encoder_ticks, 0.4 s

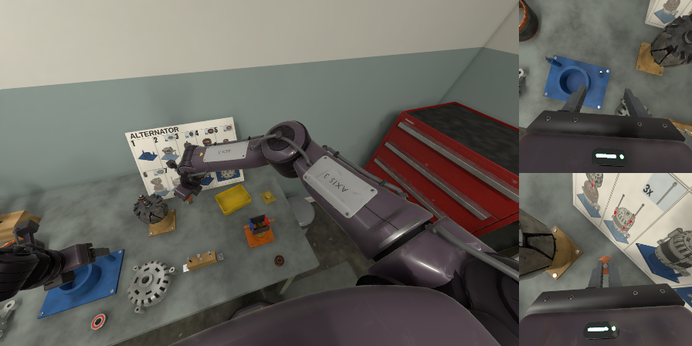R joints 89 -9 -123 52 -37 10 -67, 620 148 61, 29 33 -90, 75 -66 0, 9. L joints 64 96 -74 131 -62 -23 -50, 409 392 145, 42 8 -90, 17 -99 0, 70. Torso joints 766. Base. Camera 131 -4 658, 64 -21 -74, -30 -95 1
3062,1947,652,2639,1629,2160,1288,9,2775,3144,1205,3538,1347,1792,1477,70,766,0,0,2048

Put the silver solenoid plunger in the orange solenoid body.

3065,1951,654,2650,1628,2154,1291,0,2775,3144,1205,3538,1346,1792,1477,70,766,0,0,2048
